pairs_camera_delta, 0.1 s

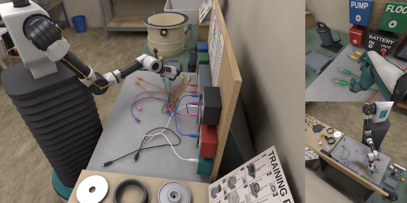R 111 -162 1342, 6 30 95, 100 -3 -5, 36, tips 15 12 112, 15 83 113, 6 44 74, -10 40 66, -22 39 59. Base. Camera 1583, -5 -77 -64

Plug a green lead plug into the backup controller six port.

position x=+1 y=+6 z=+7 rotation rx=+0.1 ry=+0.3 rz=+0.2 thumb thumb_x=+0 thumb_y=+0 thumb_z=+0 middle middle_x=+0 middle_y=+0 middle_z=+0 ring ring_x=+0 ring_y=+0 ring_z=+0 little little_x=+0 little_y=+0 little_z=+0 | base forward=+0 left=+0 turn_left=+0.0
